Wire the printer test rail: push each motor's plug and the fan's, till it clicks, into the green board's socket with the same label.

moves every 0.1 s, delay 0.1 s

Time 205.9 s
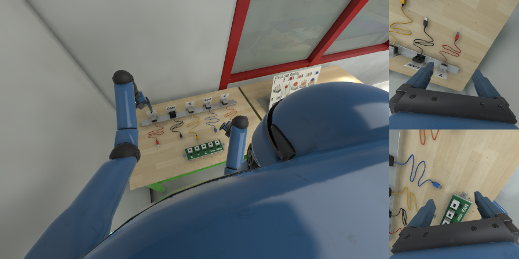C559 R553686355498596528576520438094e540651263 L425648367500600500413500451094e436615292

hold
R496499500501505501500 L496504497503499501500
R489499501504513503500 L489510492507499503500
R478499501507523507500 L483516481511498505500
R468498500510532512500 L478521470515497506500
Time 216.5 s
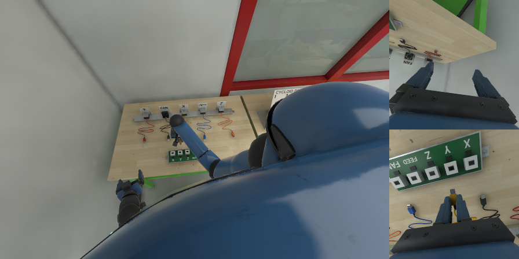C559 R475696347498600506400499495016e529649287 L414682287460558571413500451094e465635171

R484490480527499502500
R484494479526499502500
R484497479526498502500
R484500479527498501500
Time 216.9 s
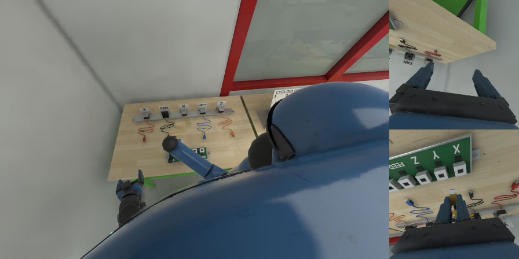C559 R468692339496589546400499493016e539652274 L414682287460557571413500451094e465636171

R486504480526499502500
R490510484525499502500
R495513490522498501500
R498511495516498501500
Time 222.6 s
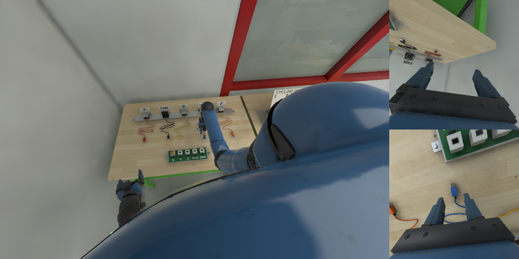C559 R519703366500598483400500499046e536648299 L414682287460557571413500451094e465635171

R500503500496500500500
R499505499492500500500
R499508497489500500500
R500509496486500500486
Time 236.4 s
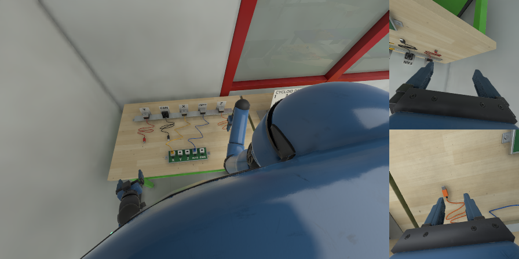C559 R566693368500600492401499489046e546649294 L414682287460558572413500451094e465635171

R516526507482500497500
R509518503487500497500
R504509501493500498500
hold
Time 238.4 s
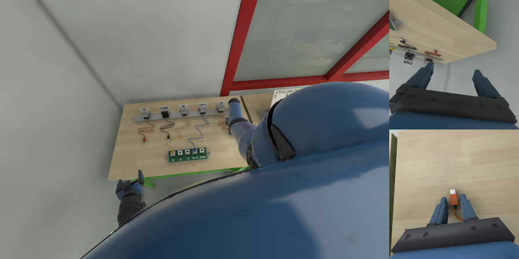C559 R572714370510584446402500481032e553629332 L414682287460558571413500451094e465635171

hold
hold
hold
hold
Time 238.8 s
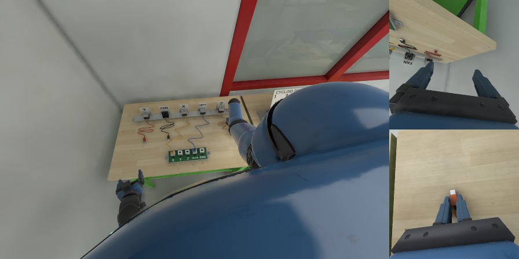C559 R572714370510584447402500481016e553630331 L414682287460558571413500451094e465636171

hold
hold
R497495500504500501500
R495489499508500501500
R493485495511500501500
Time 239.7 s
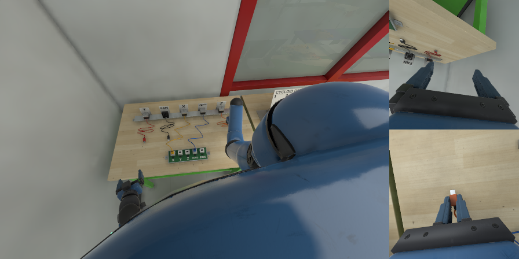C559 R568704369506595470402501482016e549643310 L414682287460557571413500451094e465636171

R483469491521501503500
R475467487521501503500
R467468484521500504500
R460477482520500504500
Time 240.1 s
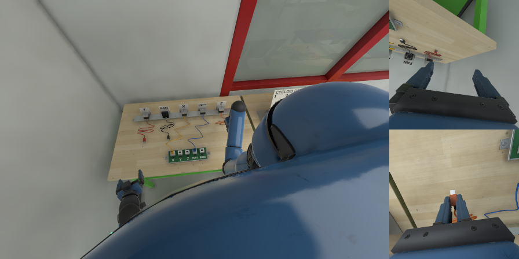C559 R558690364502600501401502484016e544650289 L414682287460558571413500451094e465635171

R456487480518501503500
R453493480516501503500
R452497480516501503500
R453498480515500503500
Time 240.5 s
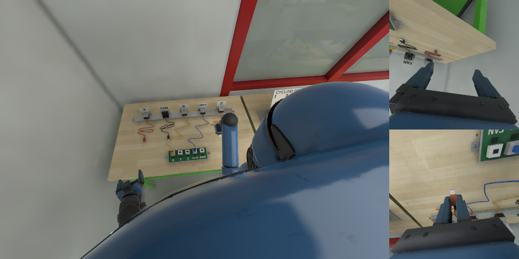C559 R539684355499596528401503486016e542651265 L414682287460558571413500451094e465636171

R453498480515500503500
R453499480515500503500
R454499480515500504500
R455499481514500504500
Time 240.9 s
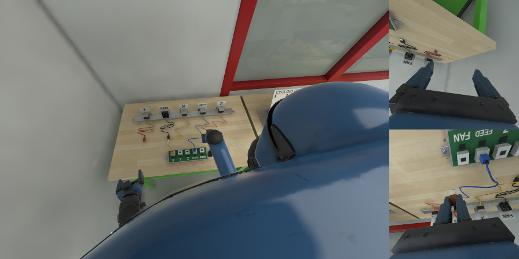C559 R518684346496587549401503487016e551648247 L414682287460557571413500451094e465636171

R456499482514500503500
R456500482513500503500
R456500481513500503500
R462505483512500502500
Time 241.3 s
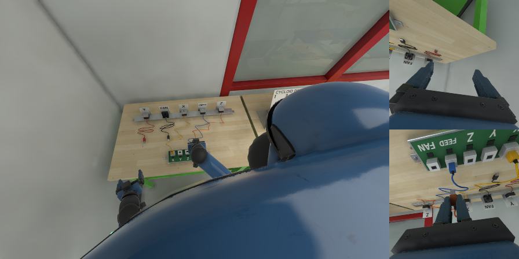C559 R499683338493575566401501488016e567646252 L414682287460557571413500451094e465636171

R470514487511500502500
R481522491510500502500
R493527494510500502500
R499526496509500501500
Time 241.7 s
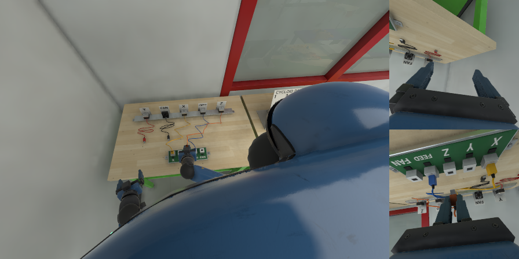C559 R488690333492562578401500489016e569647263 L414682287460558571413500451094e466635171

R501520498506500501500
R500512499504500501500
hold
hold
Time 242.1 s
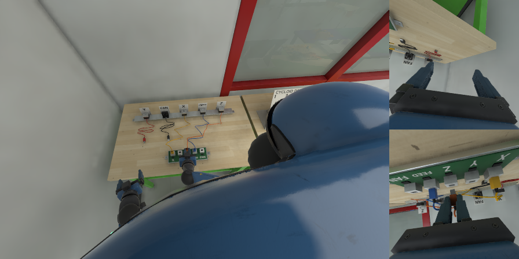C559 R488698332491554584401500489016e569647266 L414682287460558571413500451094e465635171

hold
hold
hold
R501504500499499500500
R501507501
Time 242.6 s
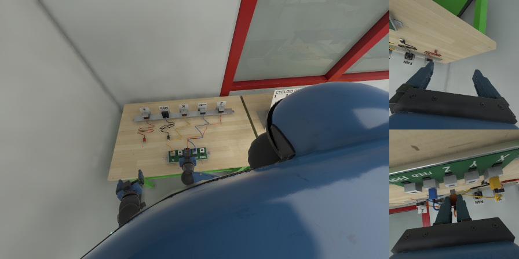C559 R488698332491555583401500489016e569647266 L414682287460558571413500451094e465636171

R500507501
R500507500
R500508499
R500510499499500499500
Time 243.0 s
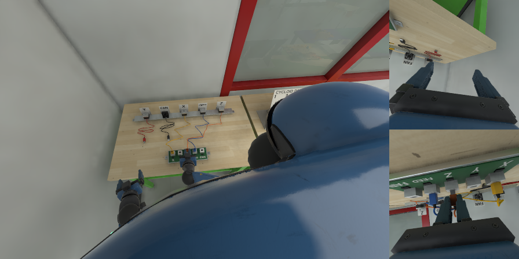C559 R488701332490555583401500489016e569647266 L414682287460558571413500451094e465635171

R501511499
R501511499
R501511500
R501506500
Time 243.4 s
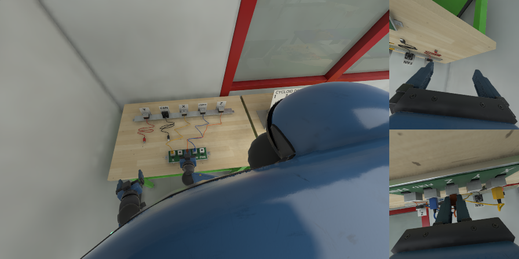C559 R488704333491554584401500489016e567648267 L414682287460557572413500451094e465636172

R501503500
R501499500
hold
R501499499
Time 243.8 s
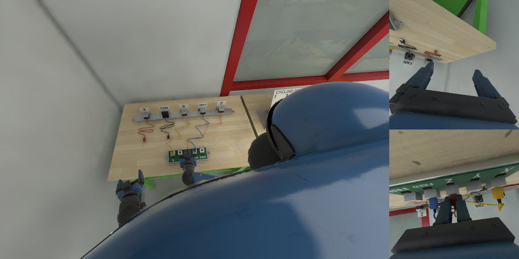C559 R488704332491556583401500488016e568648266 L414682287460558571413500451094e465635171

hold
hold
R501499499500500500516
hold
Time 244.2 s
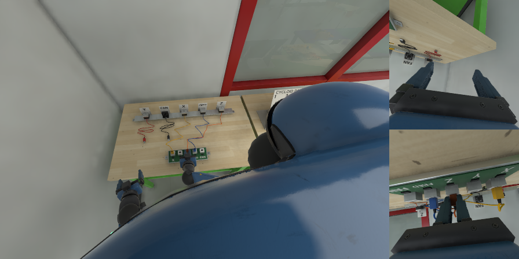C559 R488704332491556583401500488016e568648266 L414682287460558571413500451094e465635171

hold
hold
hold
hold
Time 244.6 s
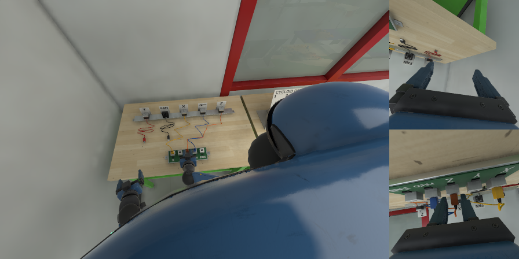C559 R488704332491556583401500488032e568648266 L414682287460557571413500451094e465635171

R499496497500499500500
R500489489500496500500
R501482486499492500500
R502474490499490500500
R506468497500488500500
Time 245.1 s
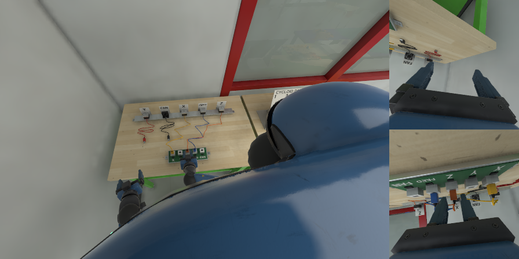C559 R488699328485556581402500482032e573646266 L414682287460558571413500451094e466635171

R513465506499486500500
R517471512499487500514
R518483513500490500500
R518491513500491500500
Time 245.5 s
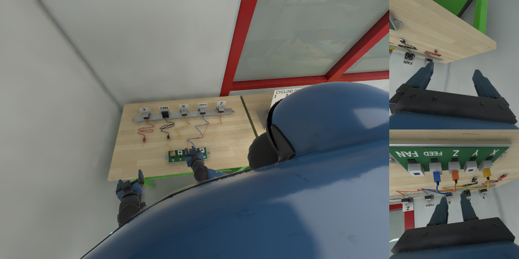C559 R493685330470558576407500463032e583639254 L414682287460557571413500451094e465635171

R517494512500492500500
R514495510500494500500
R510497507501496500500
R504498504
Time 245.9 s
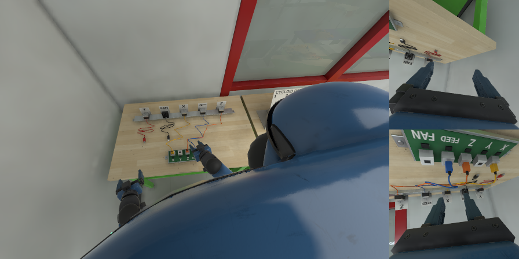C559 R501682335461558572412499453046e575636234 L414682287460557571413500451094e465636172

hold
hold
R501500500
hold
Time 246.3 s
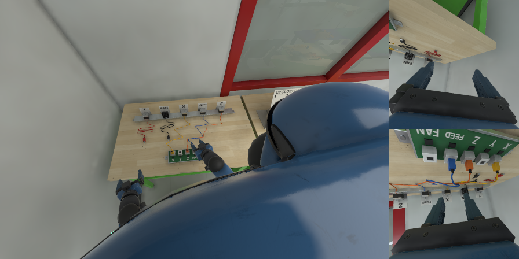C559 R502682336460557572413500452046e573636231 L414682287460558571413500451094e465635171

hold
B500500498
B500501492
B500503483
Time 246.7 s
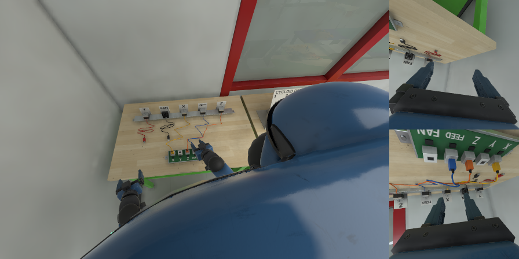C559 R502682336460557572413500452046e573636231 L414682287460558571413500451094e465636171

B500505472
B500506462
B500508454
B500509446
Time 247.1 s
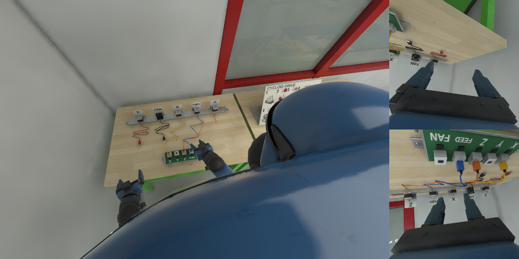C559 R502682336460557572413500452046e572636231 L414682287460558571413500451094e465635171

B500510438
B500511432
B500512428
B500513424
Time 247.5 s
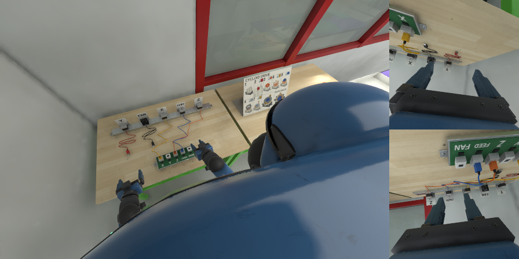C559 R502682336460557572413500452046e573636231 L414682287460558571413500451094e465636171

B500513423
B500513423
B500512424
B500512426
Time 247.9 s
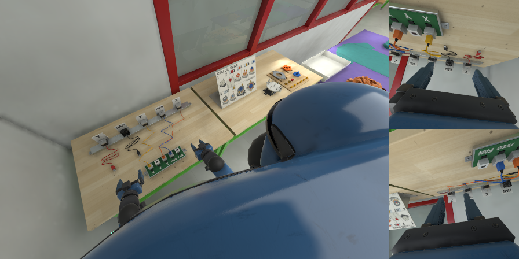C559 R502682336460557572413500452046e573636231 L414682287460557571413500451094e465636172

B500511431
B500511436
B500510442
B500508450
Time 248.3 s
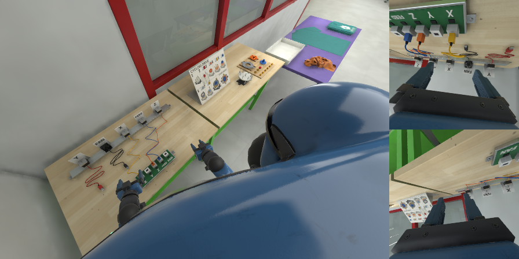C559 R502682336460557572413500452046e573636231 L414682287460558571413500451094e465636171

B500506459
B500505468
B500504477
B500502488
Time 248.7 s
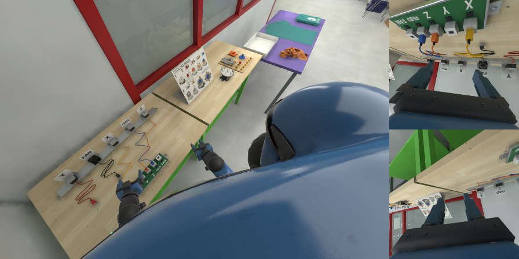C559 R502682336460557572413500452046e573636231 L414682287460558571413500451094e466636171

hold
hold
hold
L495501501497498497460
